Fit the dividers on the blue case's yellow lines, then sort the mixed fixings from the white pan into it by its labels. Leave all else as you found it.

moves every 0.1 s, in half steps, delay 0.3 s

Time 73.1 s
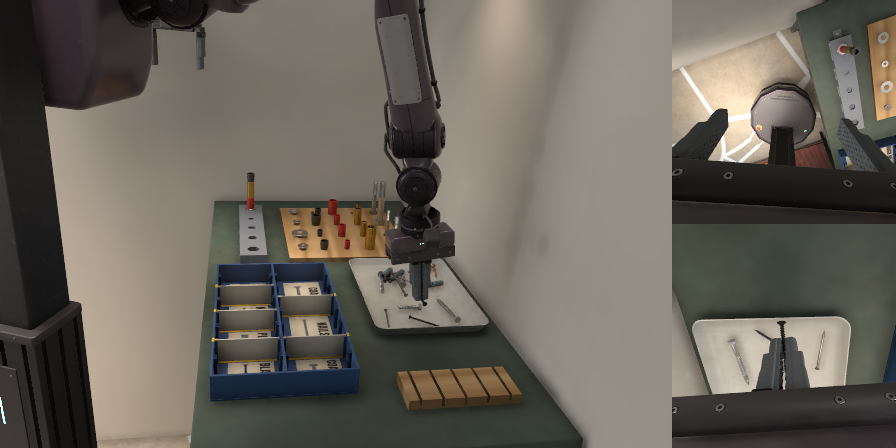C522 R537624472511599502402511482003e514481459 L409546604500600500597500476110e341463574

R385500437500500506500
R385500437499500507500
R385500440
R385498440499502504500
R384498438499502507500
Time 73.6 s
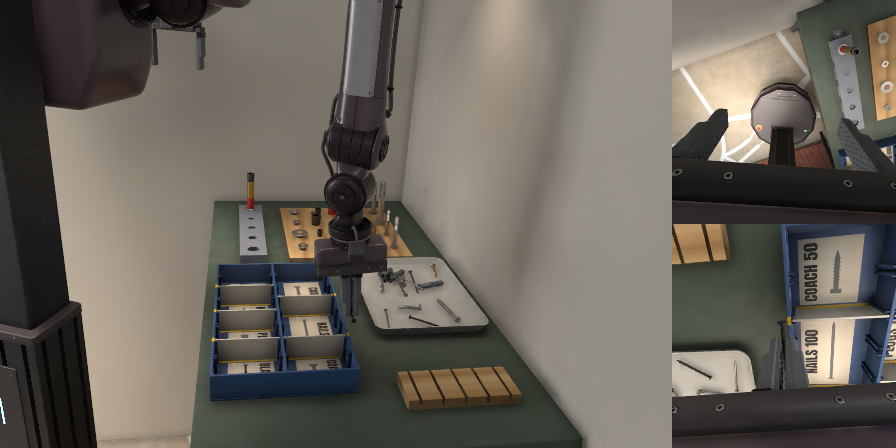C522 R509623456506600501402506482003e514479459 L409546604500600500597500476110e341463574

R388502439
R401510446499500504500
R437534466
R471558485
R490560496
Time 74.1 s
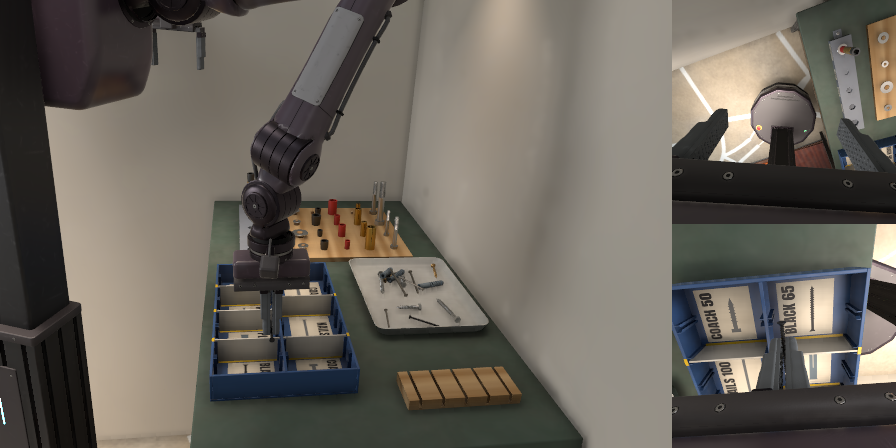C522 R476624439500600500401500484003e517496461 L409546604500600500597500476110e341463574

R497550500
R498538499
R498526499
R498514499
hold
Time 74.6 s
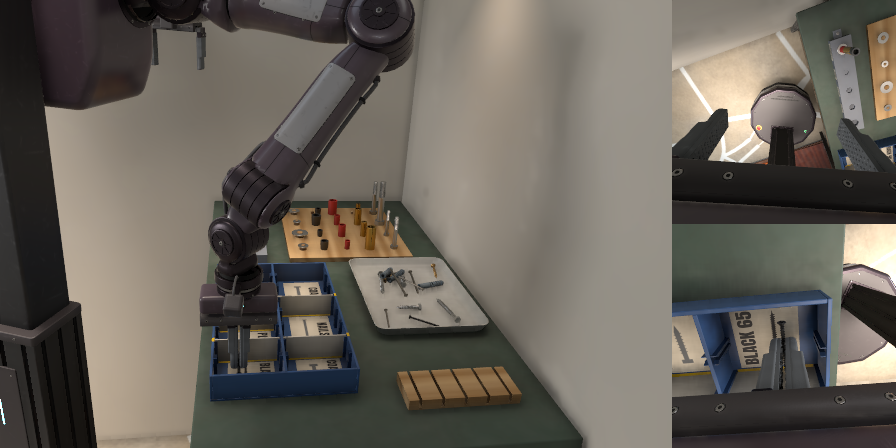C522 R472638437500600500401500483003e517513462 L409546604500600500597500476110e341463574

hold
hold
R496498499500500500510
hold
hold
hold
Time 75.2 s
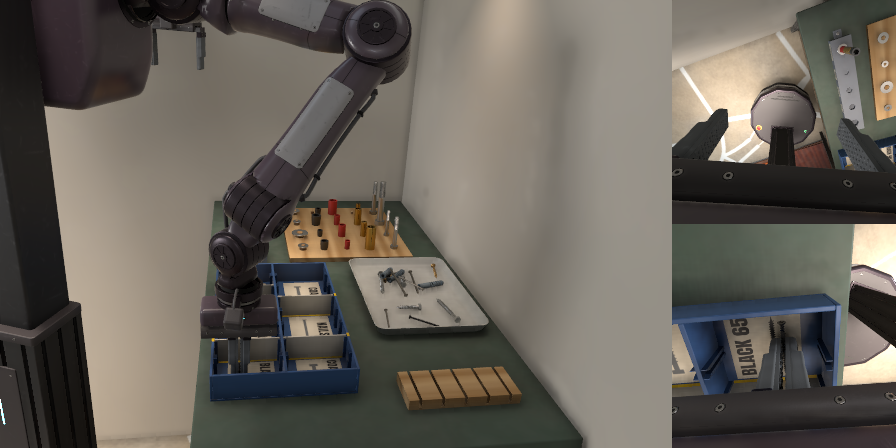C522 R472640437500600500401500483003e516515462 L409546604500600500597500476110e341463574

R498500499
hold
hold
hold
R498486499
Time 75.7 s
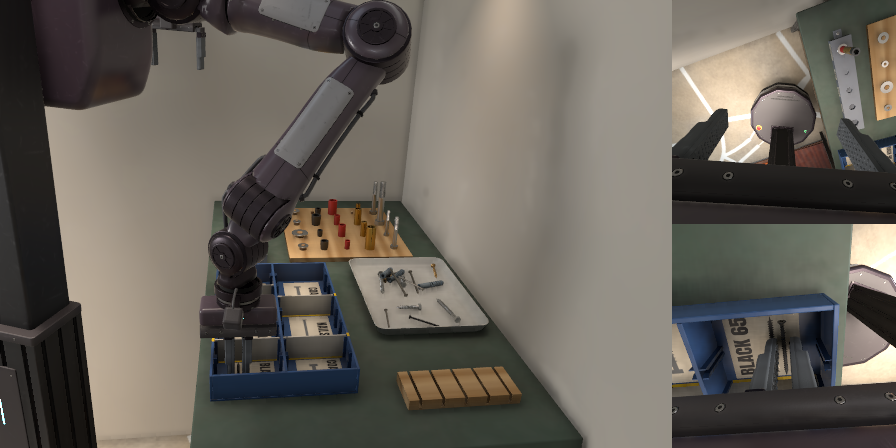C522 R472640437500600499401500483013e516515462 L409546604500600500597500476110e341463574

R498466499
R500444497
R502428501
R525434517503500500504
R561460543503498500500
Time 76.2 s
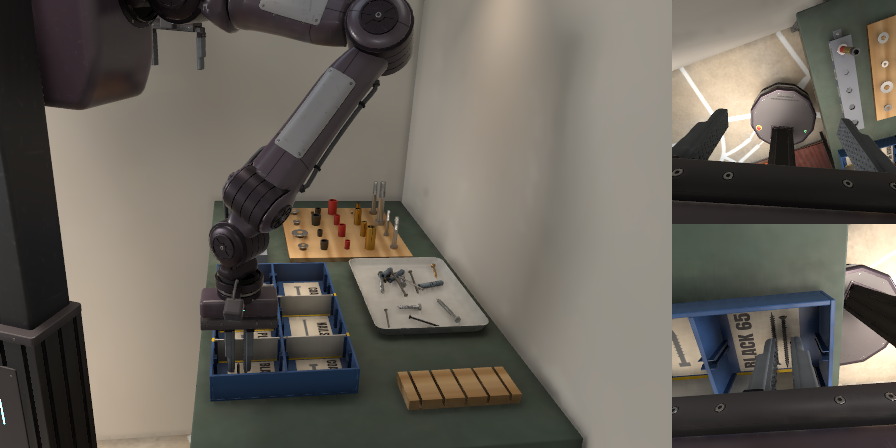C522 R472633437500600499401500484013e517508461 L409546604500600500597500476110e341463574

R588484561500496500500
R598496567499496502500
R601498567500496500500
R601498567500496500500
R598500567500496500500
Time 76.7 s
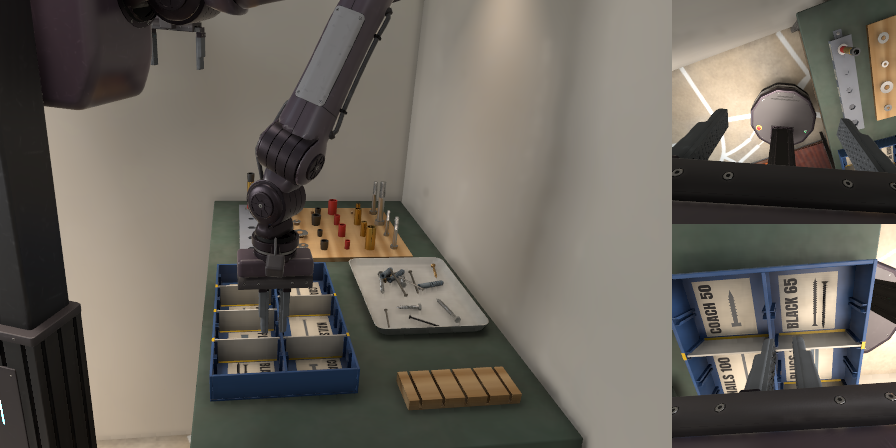C522 R490624449499600500402499481017e516484460 L409546604500600500597500476110e342463574

R599500566500496500500
R598498564500496500500
R598498567500496500500
R598500567500494500500
R600500569
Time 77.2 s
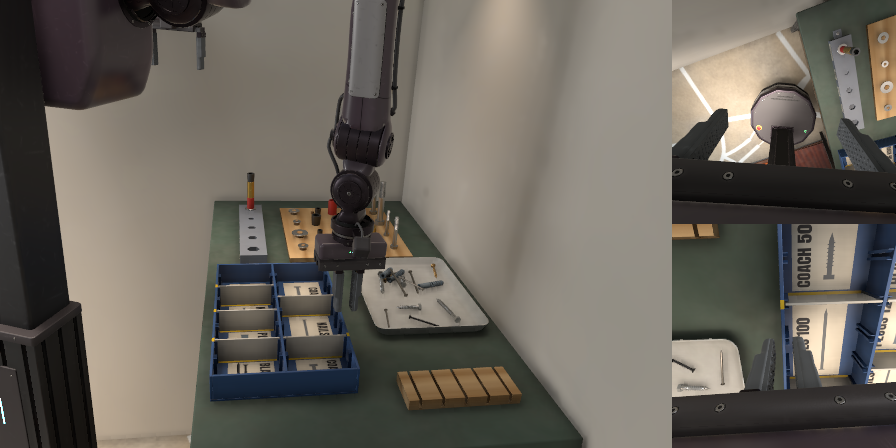C522 R519624468499600500403499477017e514479460 L409546604500600500597500476110e341463574

R598500567500496497500
R598498567500496497500
R591498563500496500500
R580498554500496500500
R564500543
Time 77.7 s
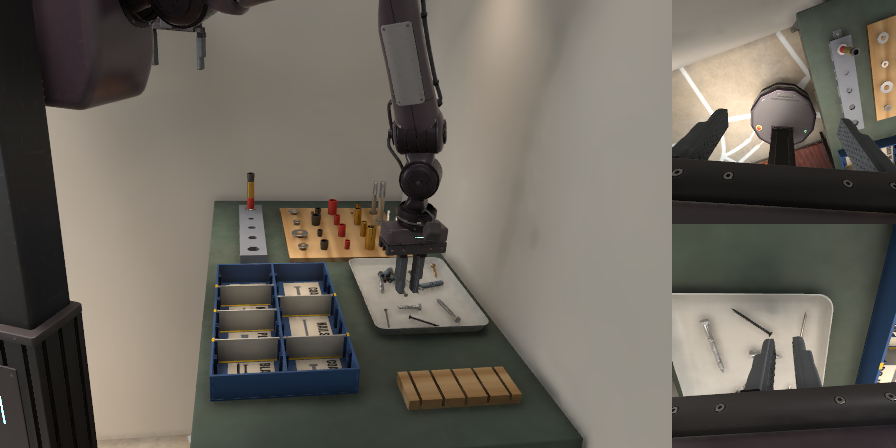C522 R547624487500600500404500473017e517489462 L409546604500600500597500476110e341463574

R545498531501498498500
R525498517
R509498505
hold
hold
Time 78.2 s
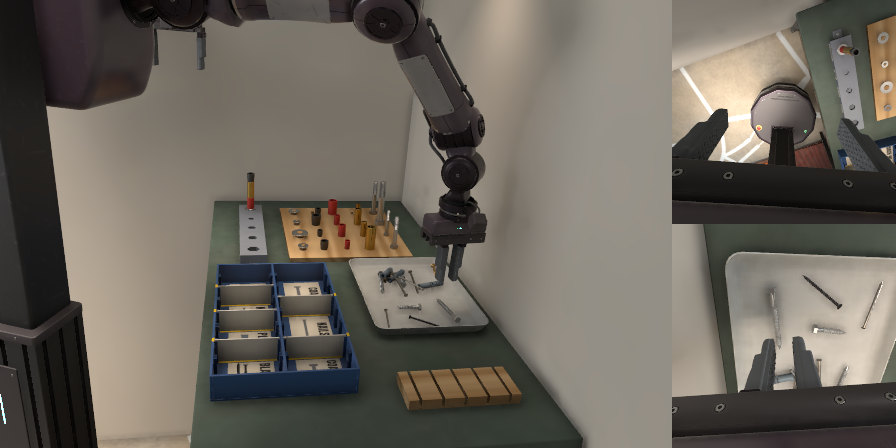C522 R563624499499600500404499471017e519501466 L409546604500600500597500476110e341463574

hold
R500514494498498499500
R501534493
R502550491500498500500
R504554490
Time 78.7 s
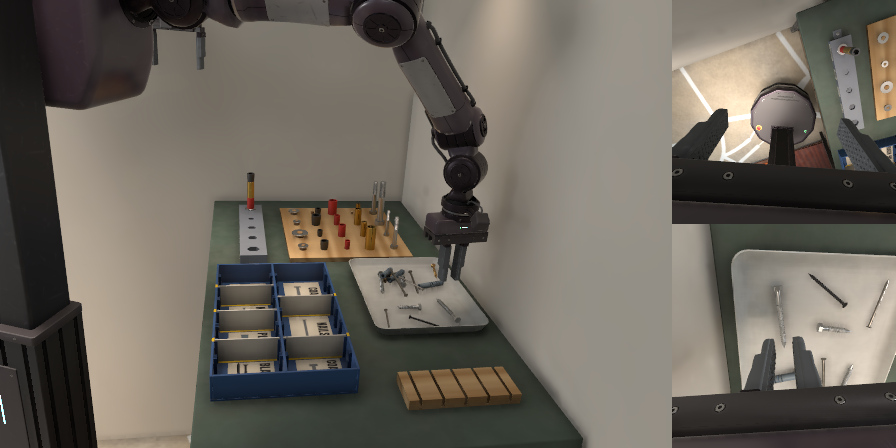C522 R564625498500600500404500470017e519503466 L409546604500600500597500476110e341463574

R501548493
R498534496
R496522499
R497514497
hold
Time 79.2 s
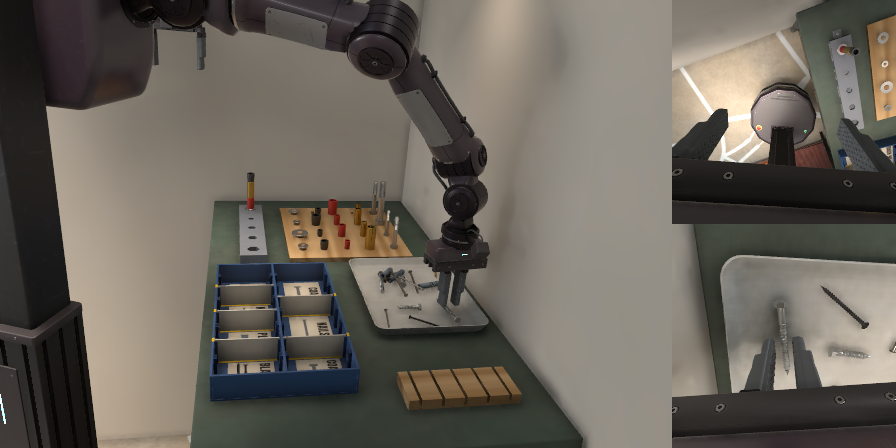C522 R565639497499600500405499470017e518515470 L409546604500600500597500476110e341463574

hold
R496498499500500500483
hold
hold
hold
hold
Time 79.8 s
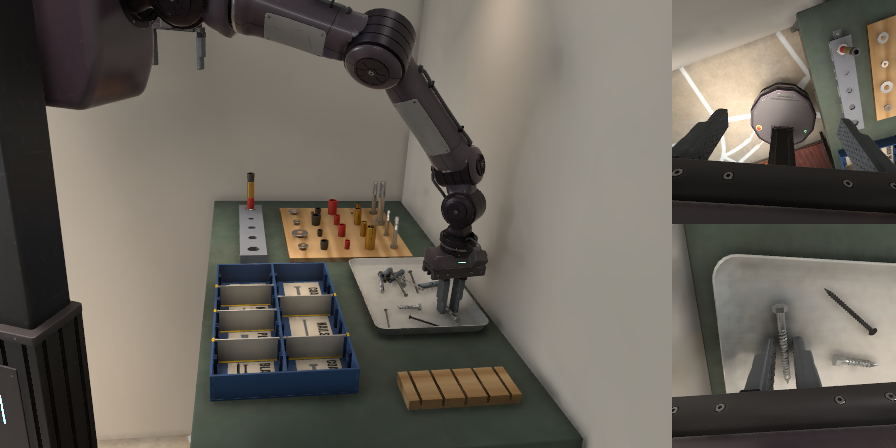C522 R565641497499600500405499470017e518517471 L409546604500600500597500476110e341463574

hold
hold
hold
R498472499
R496446499
R490426496
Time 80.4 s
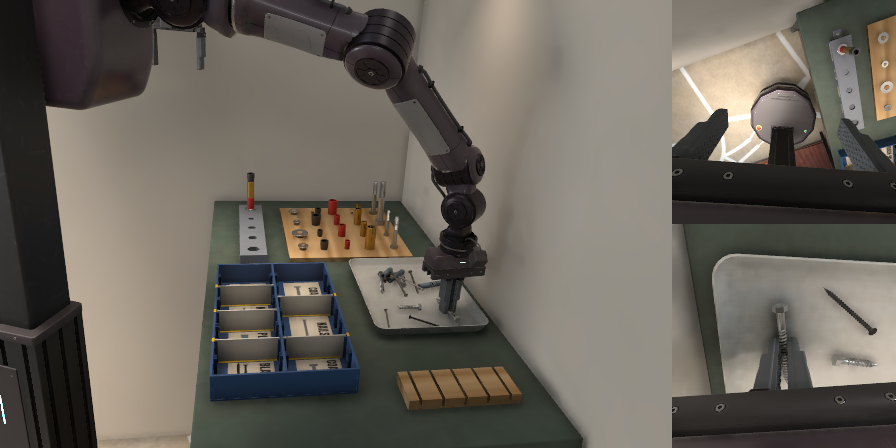C522 R565641497499600500405499470006e518517471 L409546604500600500597500476110e341463574

R473420500
R431442503500504500500
R390474504500506500500
R370492506502506501500
R366496507502508501500
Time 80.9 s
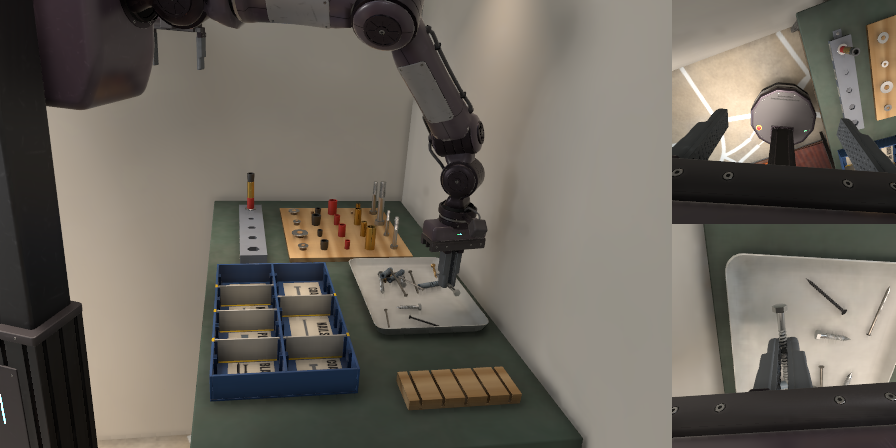C522 R558625498500600499404500471006e519498465 L409546604500600500597500476110e341463574

R363498508500508500500
R366498507500506500500
R366498507502506501500
R367500506502508501500
R370500506499508502500
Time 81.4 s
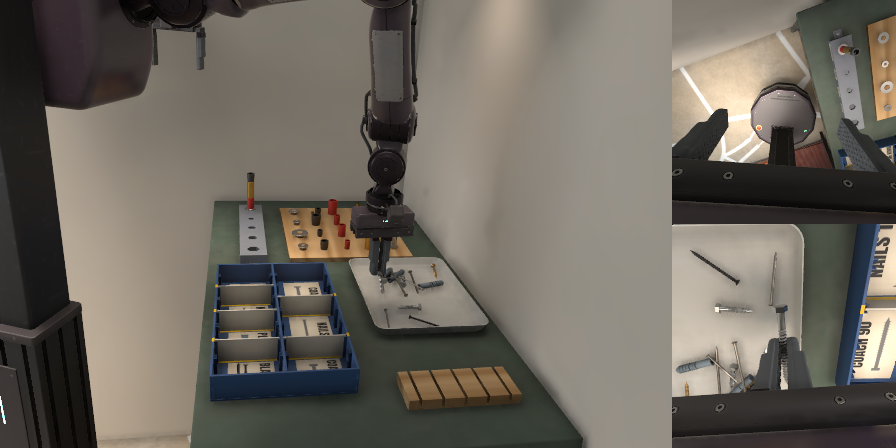C522 R522624500500600500403500477006e517488463 L409546604500600500597500476110e341463574

R383506506499506502500
R422532504
R462556501
R487562499
R497554497
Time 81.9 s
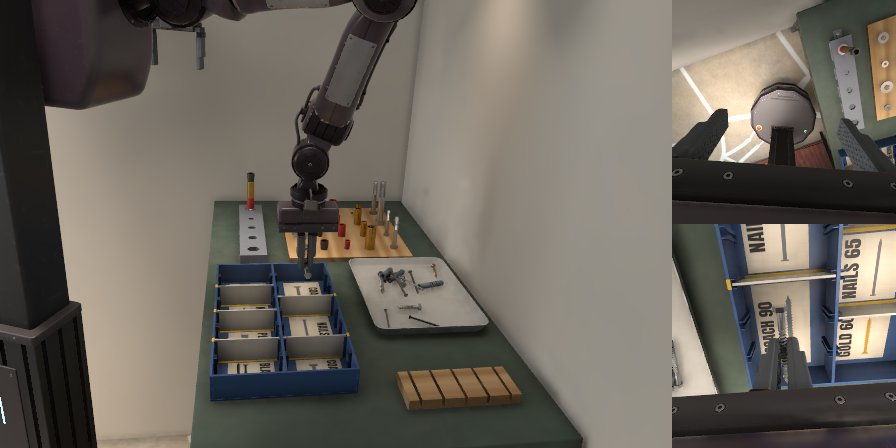C522 R491627502500600500401500483006e518497465 L409546604500600500597500476110e341463574

R498540499
R497526497
R497512497
hold
R498498499500502500500
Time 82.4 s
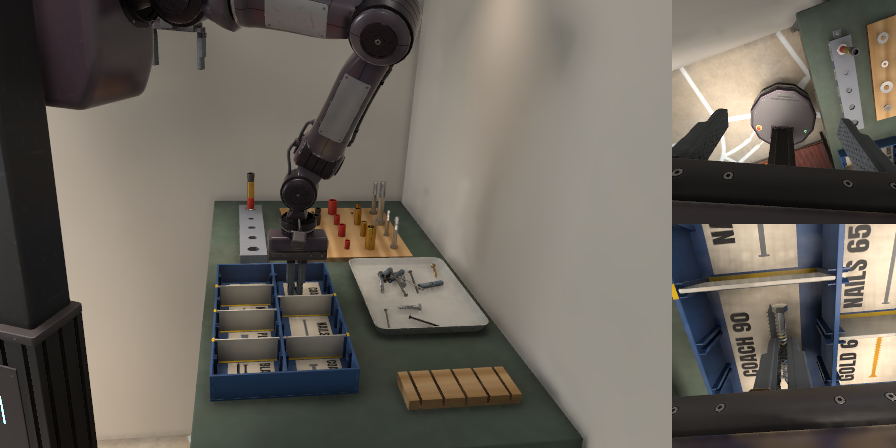C522 R489640502499600500401499483006e518510467 L409546604500600500597500476110e341463574

hold
R498498499
R498498499501500498510
R497498497501500498507
R497498497
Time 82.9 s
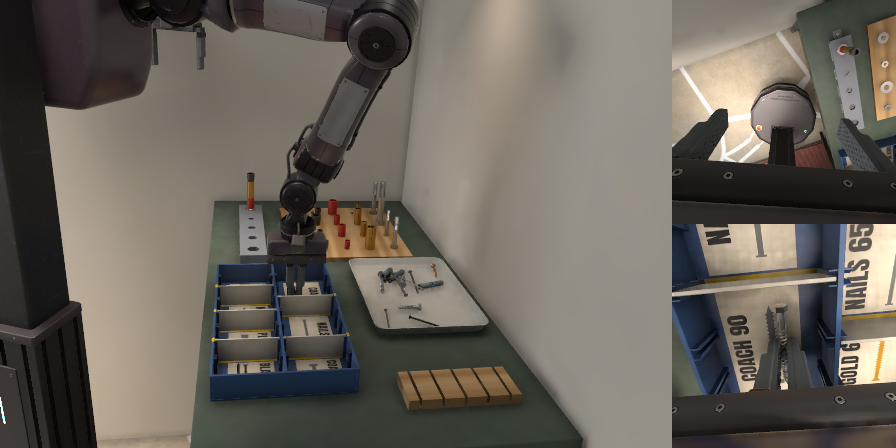C522 R489641502499600500401499484006e518510467 L409546604500600500597500476110e341463574

hold
R498494499
R498474499
R498450499
R505430497500496500500
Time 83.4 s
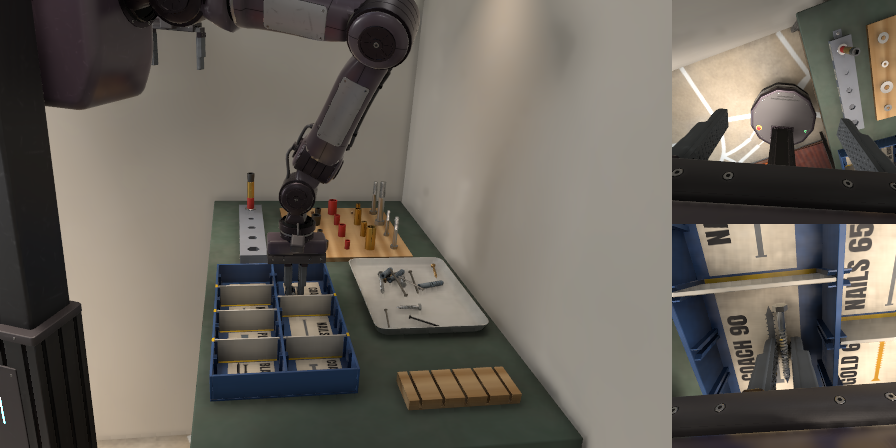C522 R489640502500600500401500484013e518509467 L409546604500600500597500476110e341463574

R519422493500490500500
R561444482500472500500e490432478
R603478470500452500500e489448482
R624496468500444500500
R628498463500442500500
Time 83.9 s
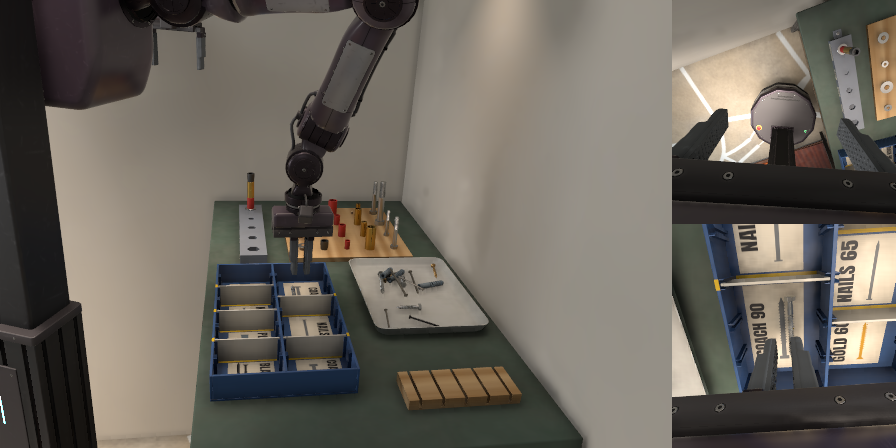C522 R496624500500600500404500473013e518492463 L409546604500600500597500476110e341463574

R627498465500442500500
R624498465500444500500
R611498467500448500500
R597498471501454498500
R575498478501464498500
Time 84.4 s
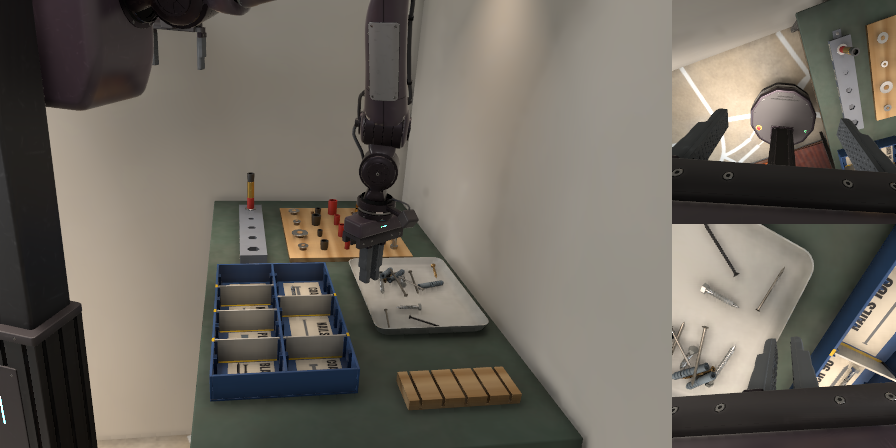C522 R532624491499600500431499427013e516486462 L409546604500600500597500476110e341463573

R550498485501476498500
R524498491498488499500
hold
hold
hold
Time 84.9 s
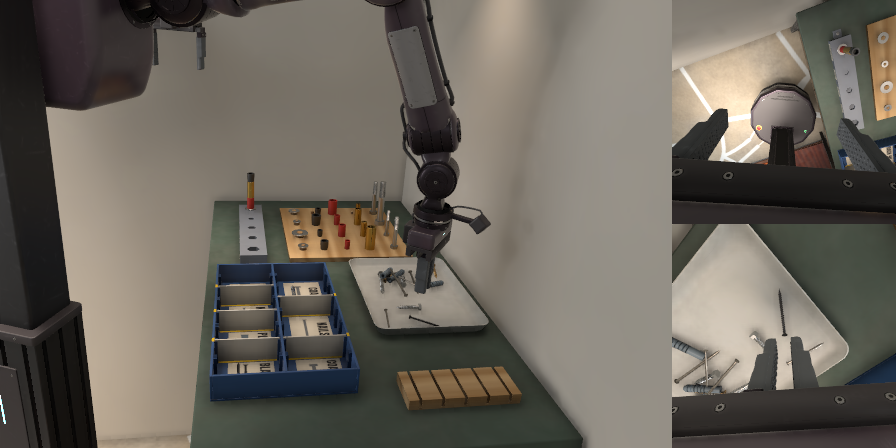C522 R550624486499600500456499410013e517489464 L409546604500600500597500476110e341463573

R500516497
R504536495
R505552494
R507556495
R501548496
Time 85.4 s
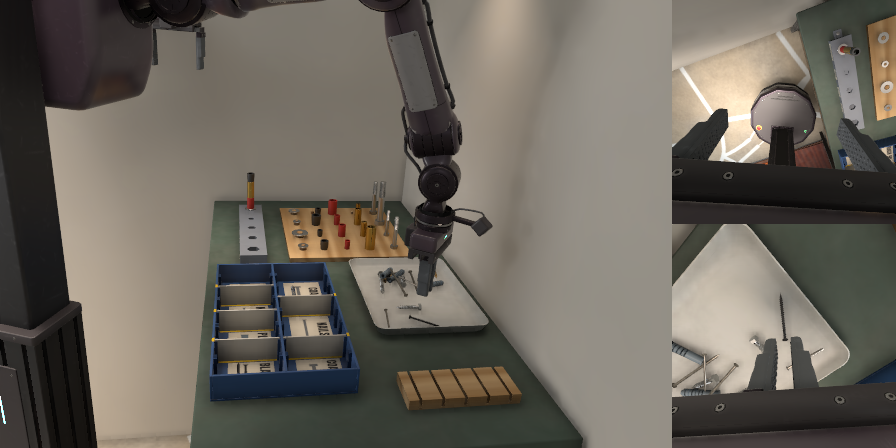C522 R550628486499600499455499411013e518493464 L409546604500600500597500476110e341463573

R498536496501498498500
R497524497
R497514500
R498506499
R498500499
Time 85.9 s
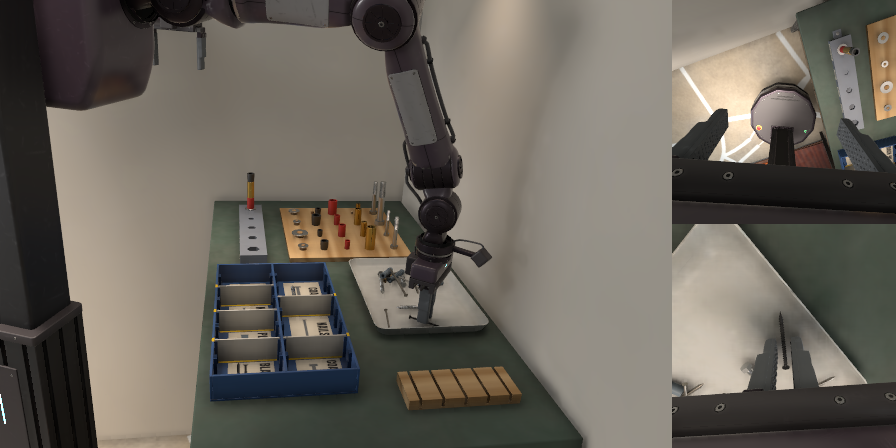C522 R552640485499600500456500410013e519504465 L409546604500600500597500476110e341463573

hold
R498498499500500500487
hold
hold
hold
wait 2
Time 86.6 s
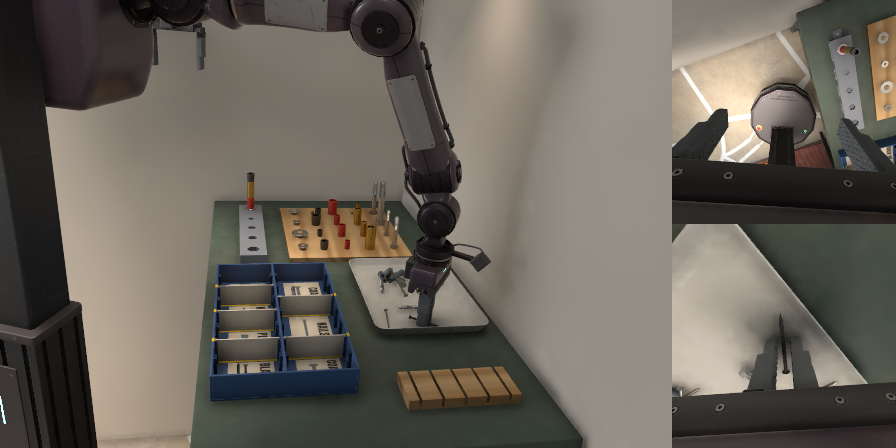C522 R552641485500600500456500410013e519505466 L409546604500600500597500476110e341463573

hold
hold
R496476499
R496450499
R494428495500502500500
R481420489500506500500
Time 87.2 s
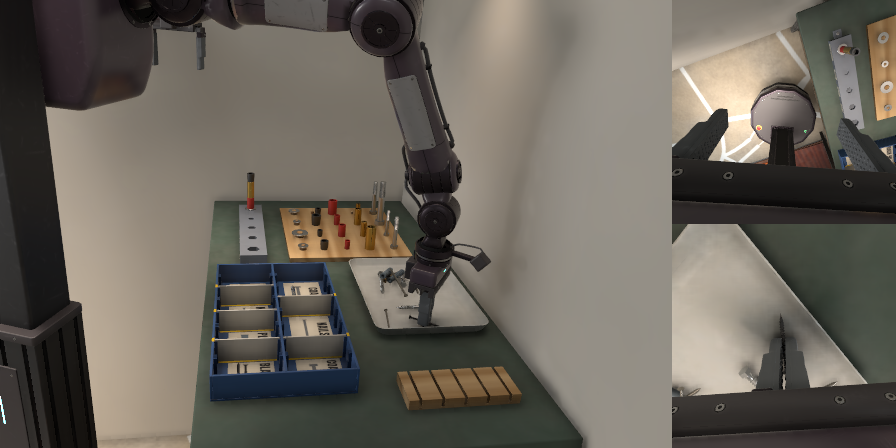C522 R552638485500600500456500410003e519503465 L409546604500600500597500476110e341463573

R447440467500520500500
R413472442500532500500
R395490432502538501500
R390496428502540501500
R389500429500540500500
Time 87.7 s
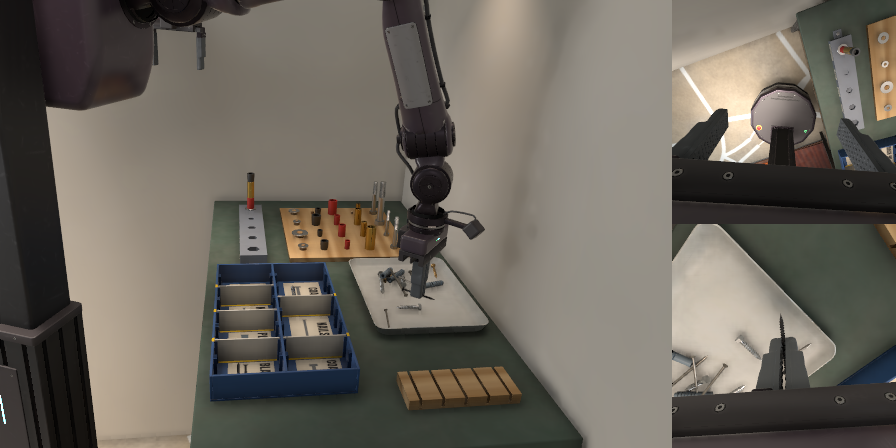C522 R541624478500600500444500417003e516484463 L409546604500600500597500476110e341463573

R391500431500540500500
R391498431499540502500
R389498429499540502500
R389498429500540500500
R392500429500540500500
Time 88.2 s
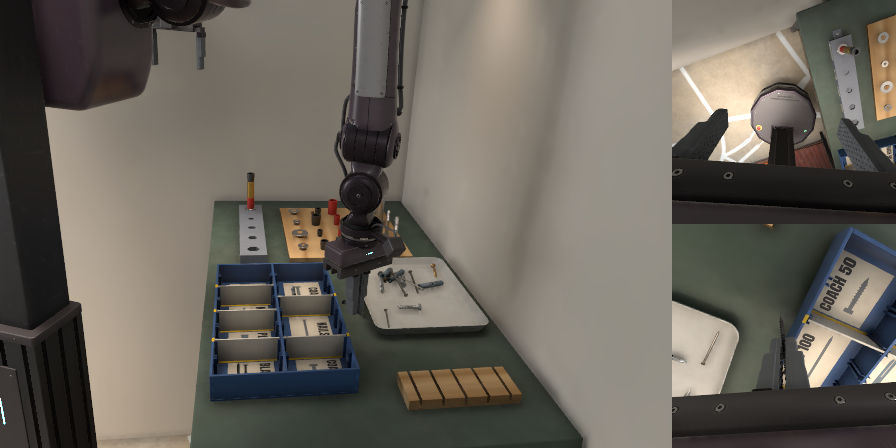C522 R511624459500600500416500445003e514479462 L409546604500600500597500476110e341463573

R395502432500538500500
R405510441500534500500
R438534462500522500500
R473556482500510500500
R491560495
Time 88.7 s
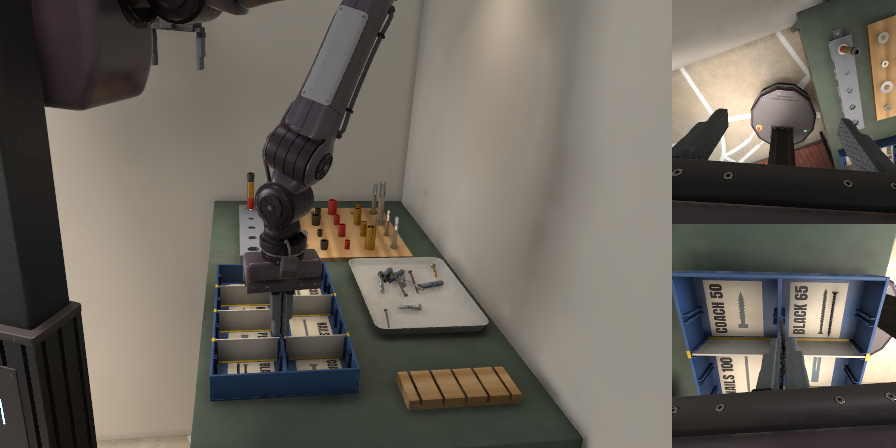C522 R482625441499600500402499479003e517491461 L409546604500600500597500476110e341463573

R497552500
R497538500
R497526500
R497514497
hold
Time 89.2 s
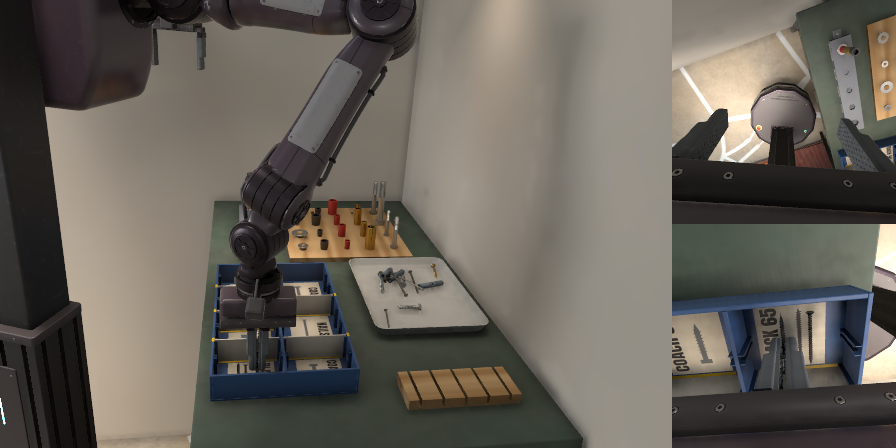C522 R479639439499600500401499484003e517508461 L409546604500600500597500476110e341463573

hold
hold
R498498499501500498510
hold
R497498497500500500500
hold
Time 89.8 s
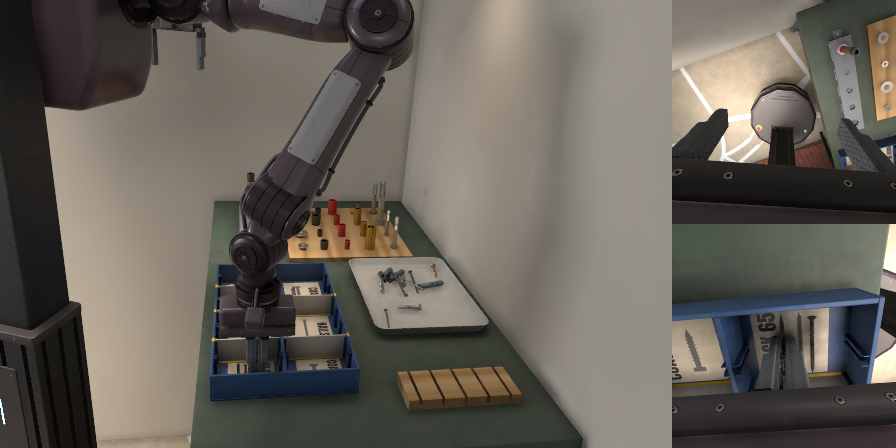C522 R479641439500600500401500484003e517510461 L409546604500600500597500476110e341463573

R497500500
hold
R498486499
R498464499
R500440500500502500504
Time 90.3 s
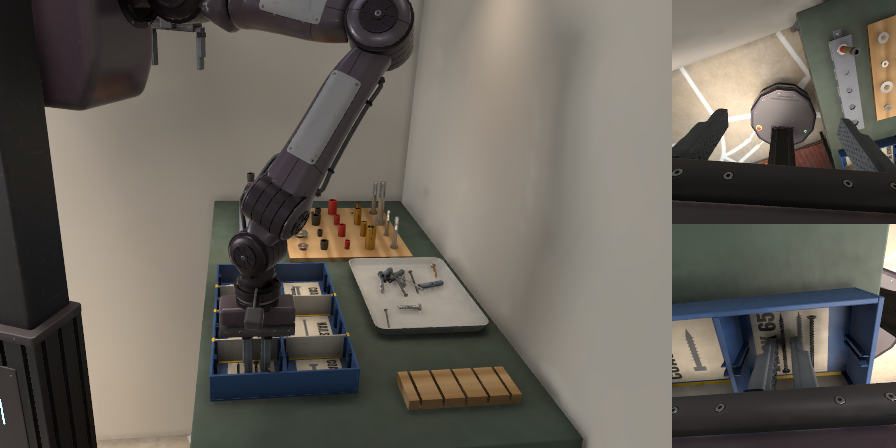C522 R479641439500600500401500484013e517510461 L409546604500600500597500476110e341463573

R506422505500506500500
R529430525500522500500e493400496
R563462555500544500500e484402488
R589488575500560500500e481422486
R599496581500568500500e484448488
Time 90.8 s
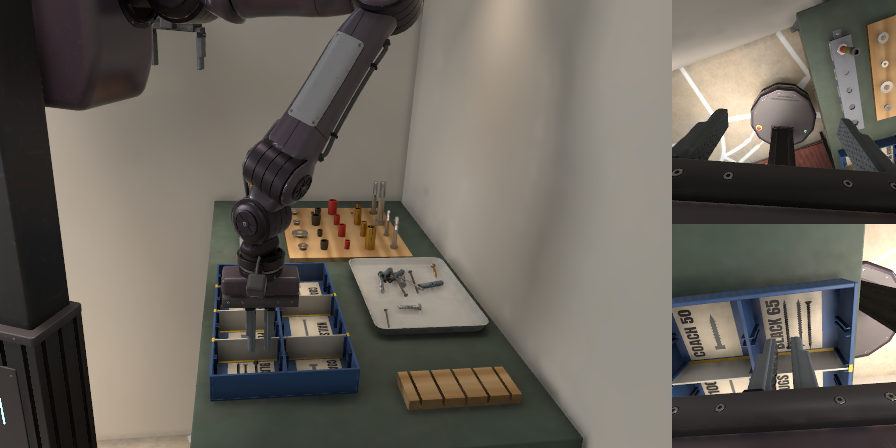C522 R482625441500600500400500491013e517492461 L409546604500600500597500476110e341463574

R600498583500568500500
R598500583500568500500
R598500583500570500500
R598498583500570500500
R596498584498568499500
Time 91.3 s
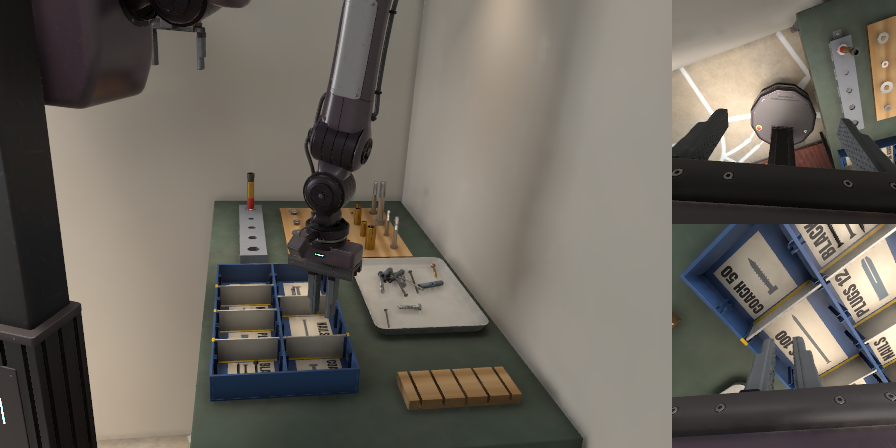C522 R509624464499600500414499551017e513479458 L409546604500600500597500476110e341463574

R598500583498568499500
R592500578500566500500
R581498571501558498500
R566498558501548498500
R547498541500534500500
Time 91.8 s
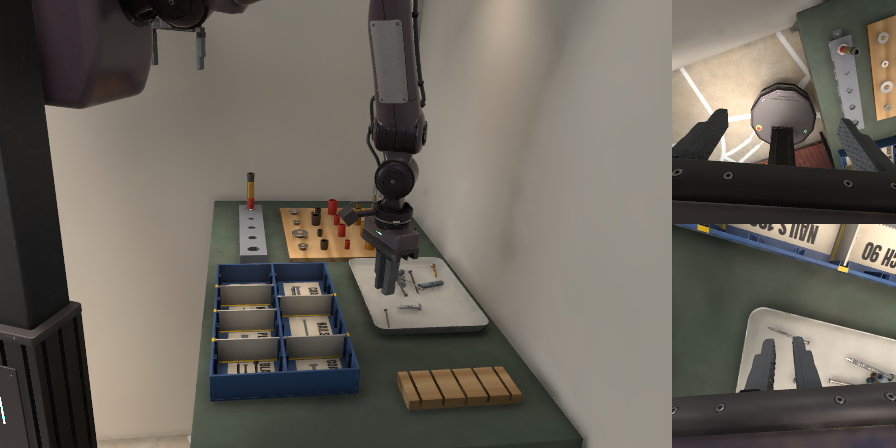C522 R536624487499600500463500593017e516487458 L409546604500600500597500476110e341463574

R526498522498520499500
hold
R498498499
hold
hold
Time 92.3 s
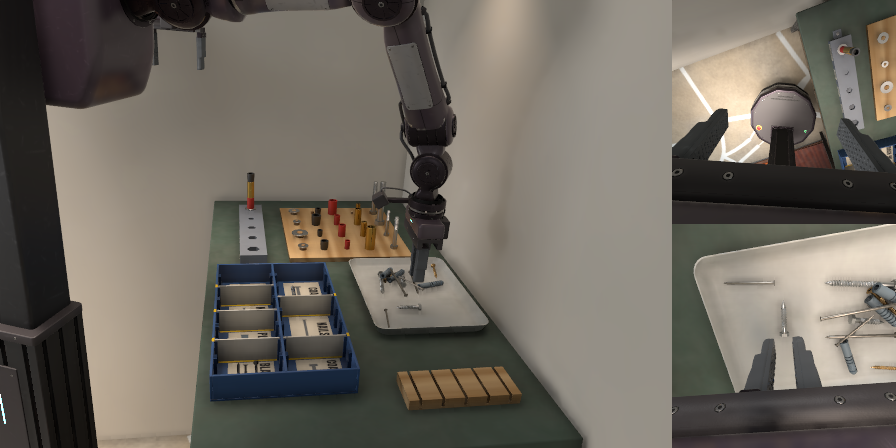C522 R548624497499600500490500600017e518495462 L409546604500600500597500476110e341463574

R497516497
R491536498500502500500
R489550498
R491554498
R493546496
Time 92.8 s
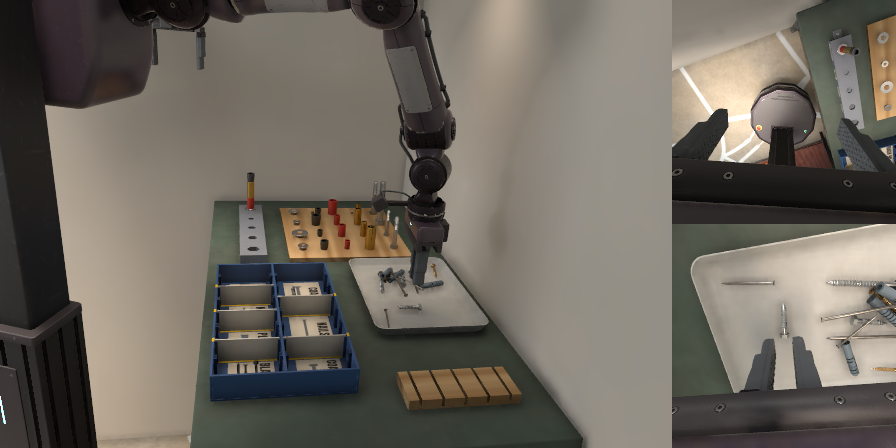C522 R547628497499600500491500600017e518497463 L409546604500600500597500476110e341463574

R494536498
R497524500
R497514497
R497506497
hold
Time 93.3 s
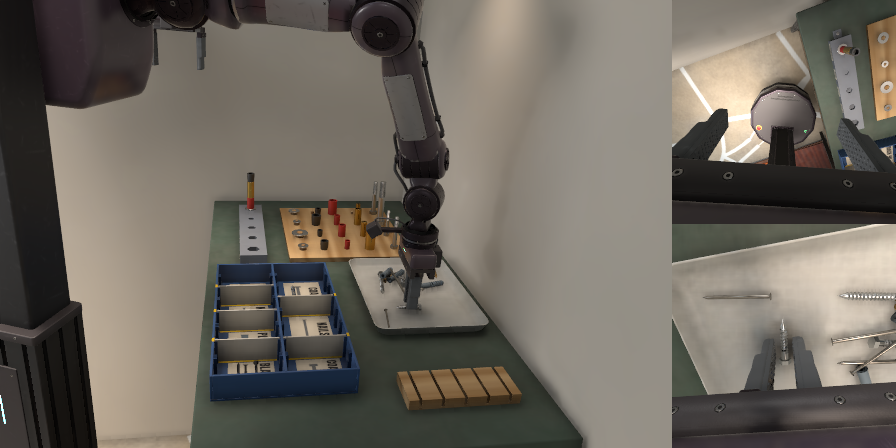C522 R546640497499600500491500600017e519506467 L409546604500600500597500476110e341463574

R498498499
R498496499501500498483
hold
hold
hold
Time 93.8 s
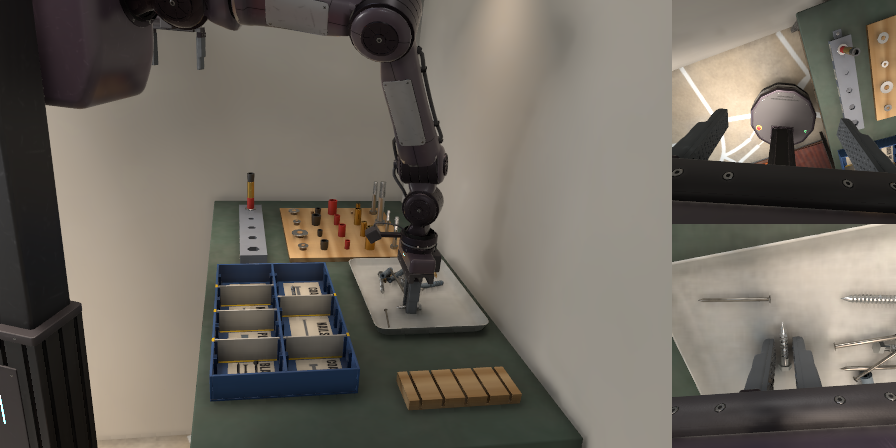C522 R546641497500600500491500600017e519507467 L409546604500600500597500476110e341463574

hold
hold
hold
hold
R498474499
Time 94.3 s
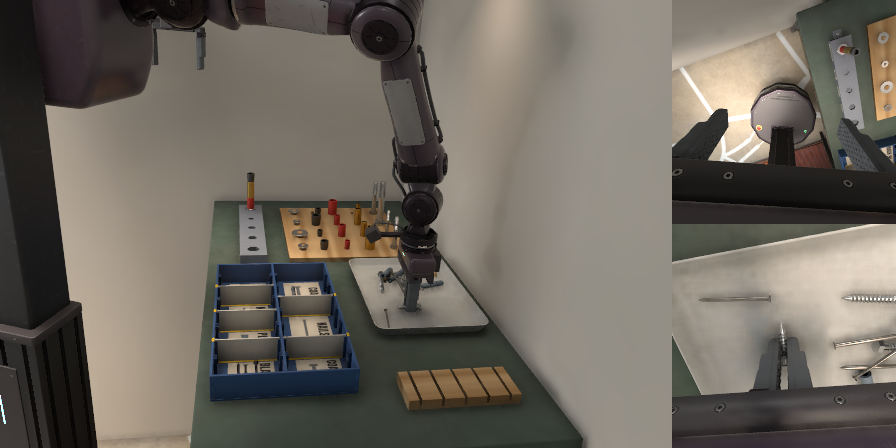C522 R546641497500600500491500600006e519507467 L409546604500600500597500476110e341463574

R497448497
R494426492500496500500
R483420483499486502500
R457442452500460500500
R431472421502434501500e482440469
R419490405502422501500
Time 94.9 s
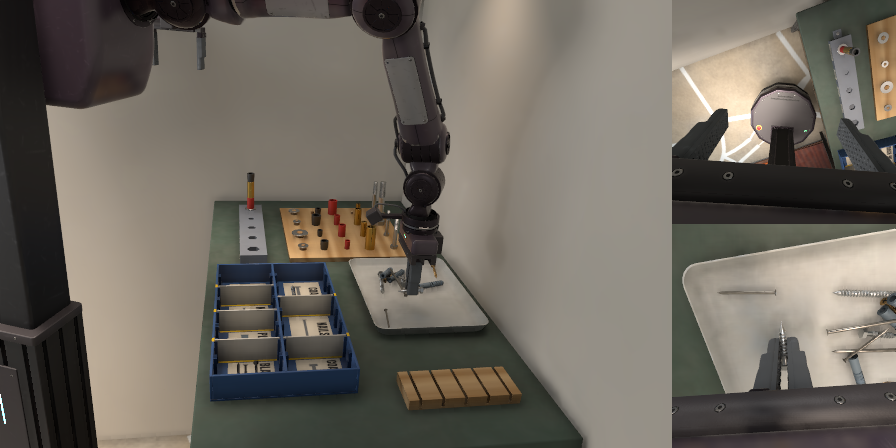C522 R544625494500600500482500598006e518495462 L409546604500600500597500476110e341463574

R417496403500418500500
R416500402500418500500
R416500405500418500500
R417498403500418500500
R417498403500418500500
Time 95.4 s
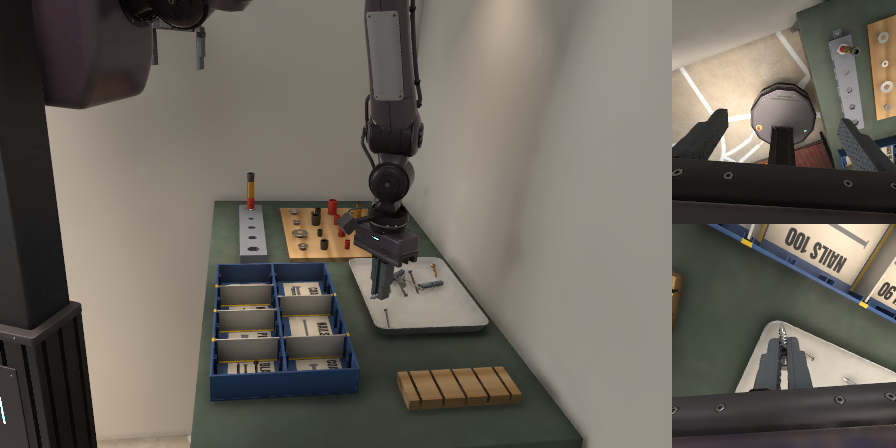C522 R524623471500600500424500565006e513480457 L409546604500600500597500476110e341463574

R417500406502420501500
R423506414502426501500
R451532441500450500500
R477558472498476499500
R491562492500490500500
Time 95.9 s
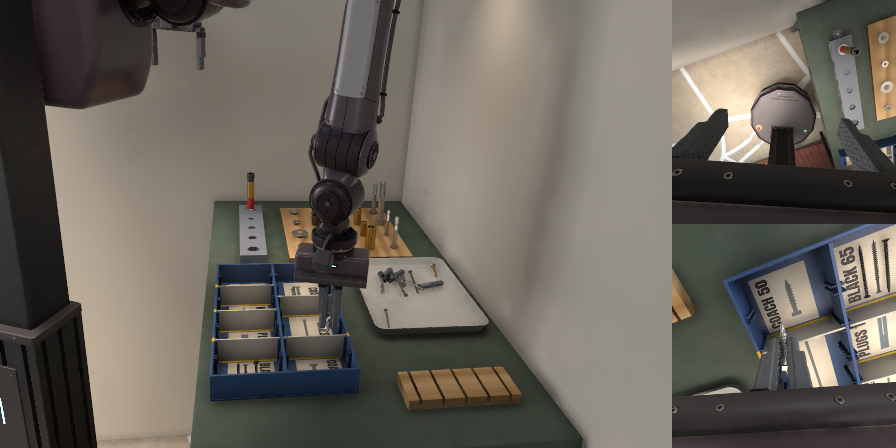C522 R502624445499600500400499495006e515482460 L409546604500600500597500476110e341463574

R497552500
R497540500
R496528499
R497512497
hold
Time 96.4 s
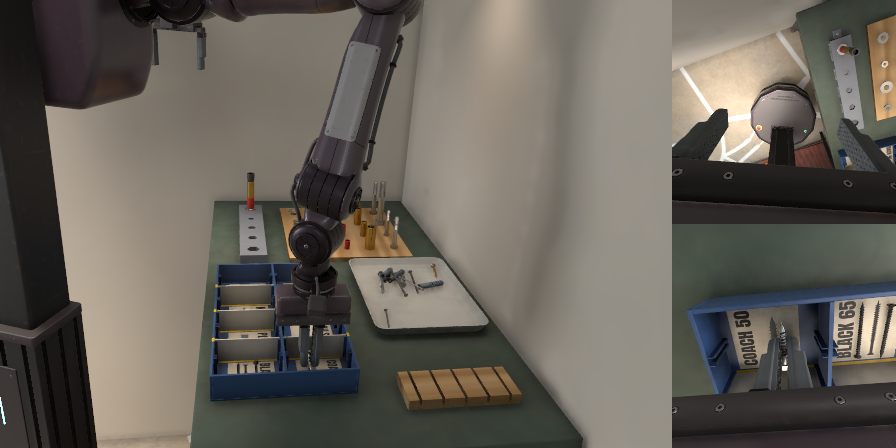C522 R499639442499600500401499484006e518499461 L409546604500600500597500476110e341463574

hold
hold
R498500499500500500510
R498500499500500500507
hold
hold
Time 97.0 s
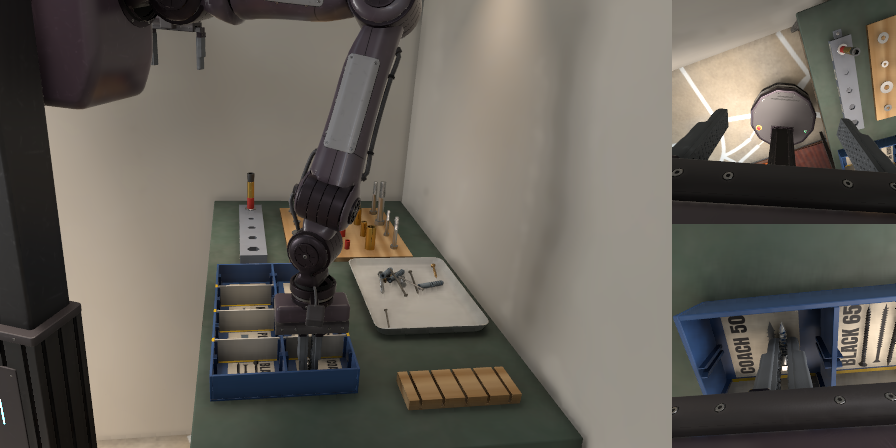C522 R499641442499600500401499484006e518500462 L409546604500600500597500476110e341463574

hold
hold
R498486499
R498464499
R500442500
